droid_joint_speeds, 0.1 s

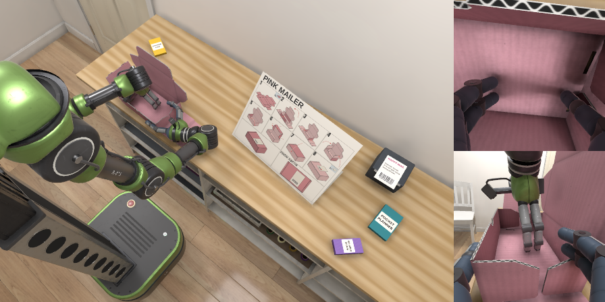R joints -3 10 56 69 -108 -38, 455 28 68, 21 98 -5, 95 -19 23, 99, tips 0 -70 146, 12 45 146, -12 49 146. L joints -20 1 93 -40 -97 -70, 484 151 20, 19 -2 -98, 0 100 -2, 80, tips 0 49 145, 12 -48 146, -12 -47 147. Torso joints 728. Base. Camera 57 -640 1117, 36 30 -88, 64 -77 0

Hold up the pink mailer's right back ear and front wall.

[0.00, 0.00, 0.00, 0.00, 0.00, 0.00, 0.17, 0.000, 0.026, 0.000, 0.000, 0.059, -0.004, 0.000, 0.041, -0.004, 0.00, 0.00, 0.00, 0.00, 0.00, 0.00, 0.38, 0.000, 0.000, 0.000, 0.000, 0.000, 0.000, 0.000, 0.000, 0.000, 0.000, 0.000, 0.000, 0.00]
